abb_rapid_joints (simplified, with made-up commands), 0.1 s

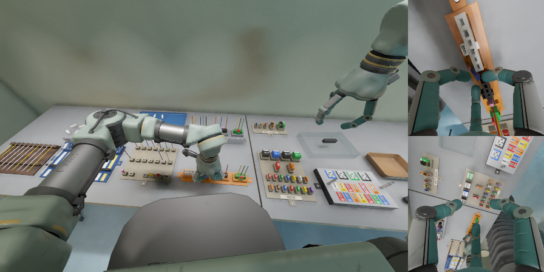R joints 137 70 -119 107 -117 127 10, 395 -427 288, 0 0 -100, -93 36 0, 58, tips 0 -37 146, 32 19 147, -32 18 147. L joints 80 6 -96 110 -136 106 73, 365 -47 36, 2 1 -100, 100 2 2, 22, tips 0 20 132, 17 -9 133, -16 -9 132. Torso joints 321. Base. Camera 104 -10 574, 67 -6 -74, -9 -100 0
T_ROB_R: MoveAbsJ [137.1,70.4,-118.6,106.6,-116.6,126.9,10.5], v10, fine, tool0;
T_ROB_R: g_MoveTo 58.0;
T_ROB_R: Set_thumb [0.0,-37.1,146.4];
T_ROB_R: Set_index [32.3,18.9,146.7];
T_ROB_R: Set_middle [-31.5,18.4,146.6];
T_ROB_L: MoveAbsJ [79.9,6.4,-96.4,110.4,-136.5,105.9,72.9], v10, fine, tool0;
T_ROB_L: g_MoveTo 22.3;
T_ROB_L: Set_thumb [0.0,19.5,132.2];
T_ROB_L: Set_index [16.5,-9.4,132.6];
T_ROB_L: Set_middle [-16.4,-9.5,132.5];
Set_torso [320.6];
Set_base [0.0,0.0,0.0];

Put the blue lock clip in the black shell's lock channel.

T_ROB_R: Set_thumb [0.0,-37.2,146.3];
T_ROB_R: Set_index [32.1,18.8,146.7];
T_ROB_R: Set_middle [-31.4,17.8,146.1];
T_ROB_L: MoveAbsJ [78.7,6.4,-97.3,109.8,-137.4,105.0,73.0], v80, fine, tool0;
T_ROB_L: g_MoveTo 22.0;
T_ROB_L: Set_index [16.7,-9.3,132.5];
T_ROB_L: Set_middle [-16.0,-9.9,132.4];
Set_base [0.0,0.1,0.0];
